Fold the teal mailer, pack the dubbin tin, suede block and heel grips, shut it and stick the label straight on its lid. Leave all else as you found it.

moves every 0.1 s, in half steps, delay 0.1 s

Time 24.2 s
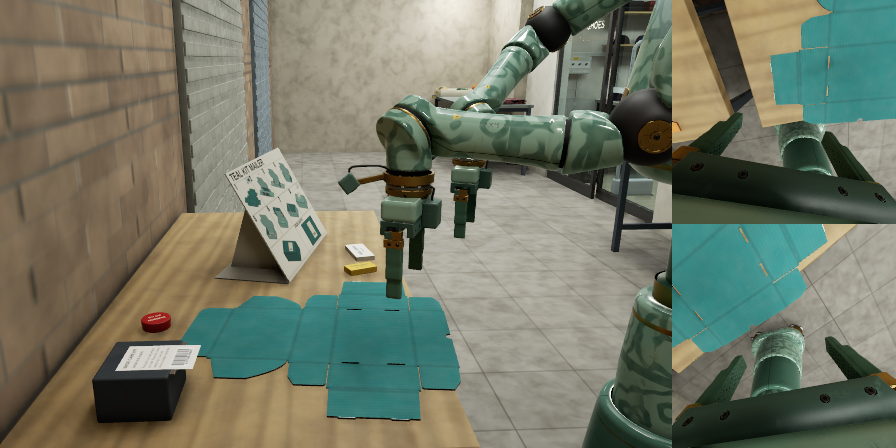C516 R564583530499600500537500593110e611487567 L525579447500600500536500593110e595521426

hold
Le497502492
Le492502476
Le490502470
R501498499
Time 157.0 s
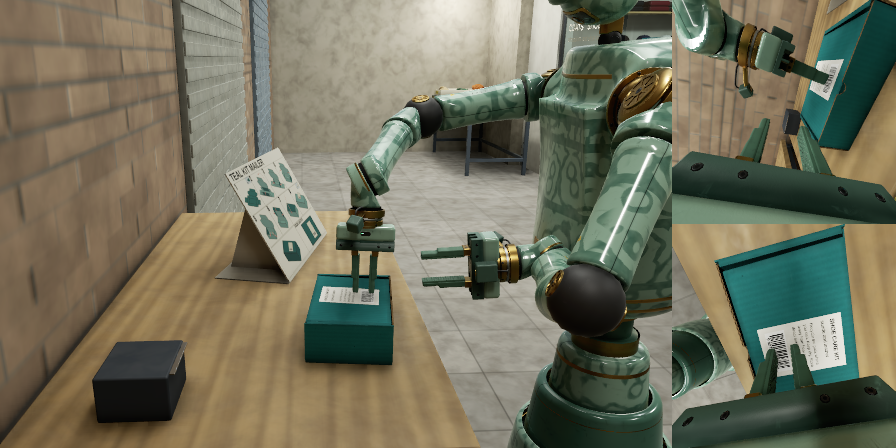C516 R514609514496599485400497508019e550533582 L538591494401508506508600498040e580575421

R511432538
R514444558500500500508
R517450569
R518454570501500499507
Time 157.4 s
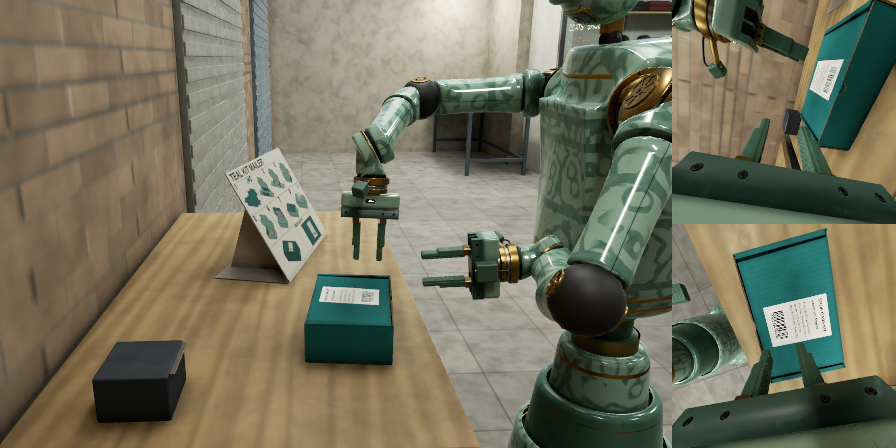C516 R516595523495599485400496508033e550524592 L538591494401508506508600498040e580575421

R520456572e517462566
R520460566e521464565
R512474542
hold
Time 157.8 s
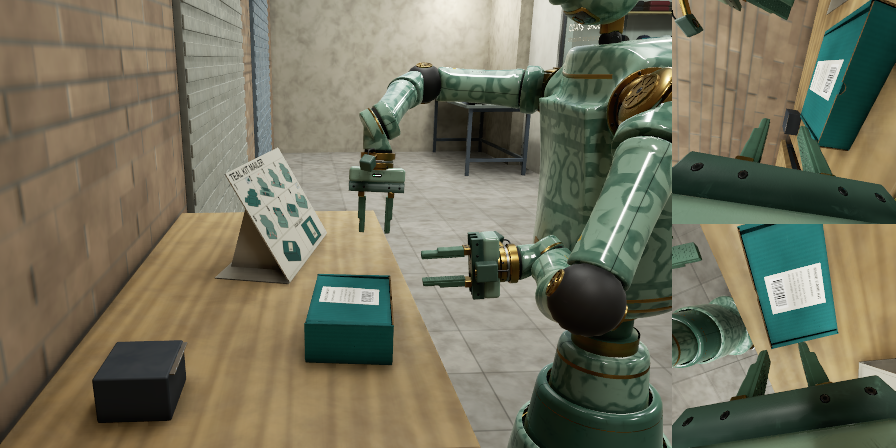C516 R520586538495599486400496508040e554515609 L539591494401508506508600498040e580575421

hold
hold
hold
hold
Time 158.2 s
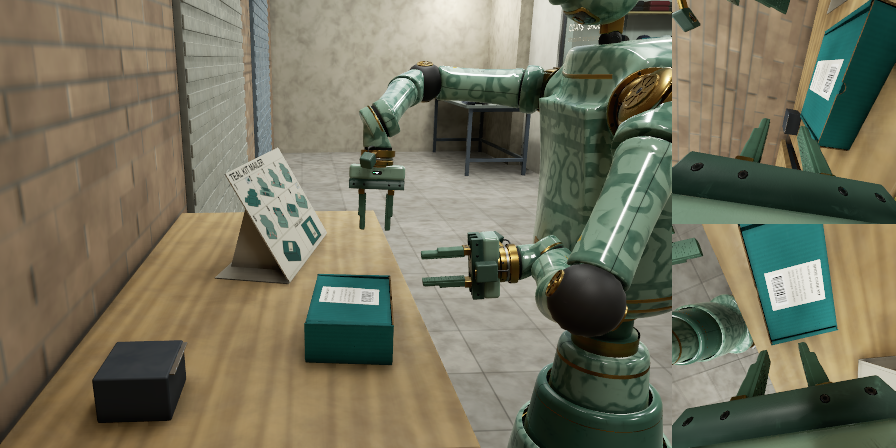C516 R520586538496599486400497508040e554515609 L538591494401508506508600498040e580575421

R501500501 L501500501
L503498500
L503498500
R501498501
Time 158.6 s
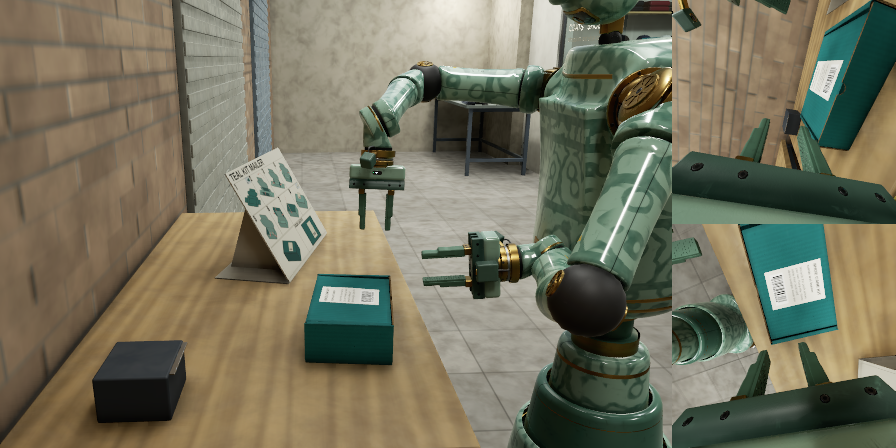C516 R520586538496599486400497508040e554515609 L539591494401508506508600498040e580575421

hold
hold
hold
hold
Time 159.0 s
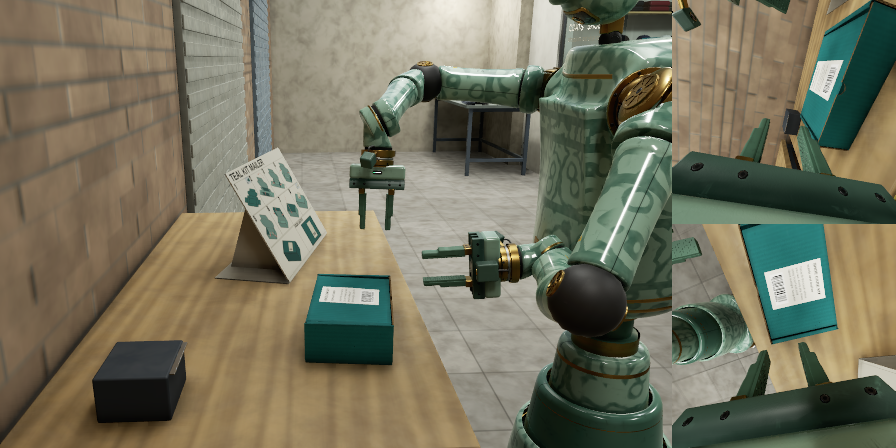C516 R521586538496599486400497508040e554515609 L539591494401508506508600498040e580575421

hold
hold
hold
hold
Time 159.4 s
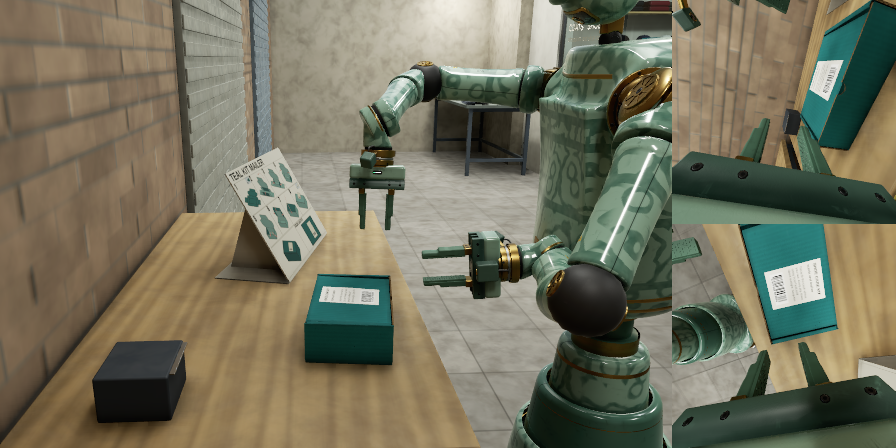C516 R521586538496599486400497508040e554515609 L539591494401508506508600498040e580575421

done
